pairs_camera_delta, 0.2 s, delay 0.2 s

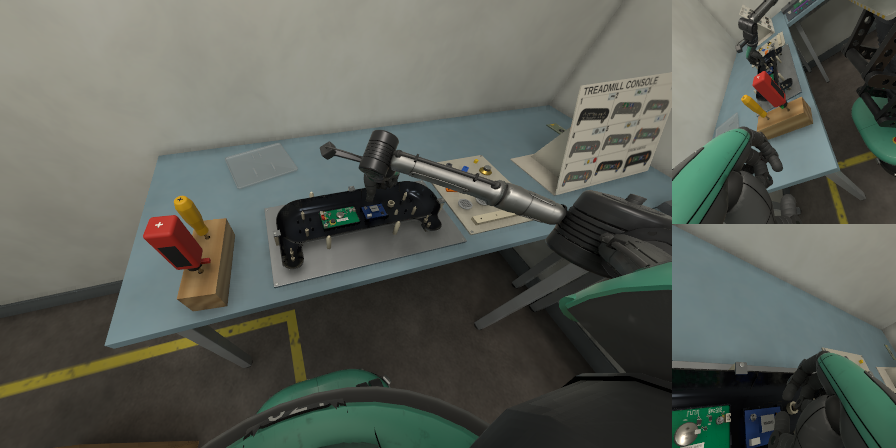R 95 -78 630, 1 62 78, 33 -74 59, 5, tips 17 32 106, 18 62 108, 7 43 74, -10 40 66, -22 40 59. L -528 97 279, -2 62 78, -87 38 -32, 16, tips 17 -25 107, 17 -68 108, 6 -43 74, -10 -41 66, -21 -39 59. Base. Head -15 47. Camera 516, 2 -62 -79

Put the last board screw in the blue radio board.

R: position x=+85 y=-17 z=-18 rotation rx=+0.1 ry=-0.4 rz=-0.5 thumb thumb_x=+0 thumb_y=+0 thumb_z=+0 index index_x=+0 index_y=+0 index_z=+0 middle middle_x=+0 middle_y=+0 middle_z=+0 ring ring_x=+0 ring_y=+0 ring_z=+0 little little_x=+0 little_y=+0 little_z=+0 | L: position x=+0 y=+0 z=+0 grip=-1 thumb thumb_x=+0 thumb_y=+0 thumb_z=+0 index index_x=+0 index_y=+0 index_z=+0 middle middle_x=+0 middle_y=+0 middle_z=+0 ring ring_x=+0 ring_y=+0 ring_z=+0 little little_x=+0 little_y=+0 little_z=+0 | base forward=+0 left=+0 turn_left=+0.0
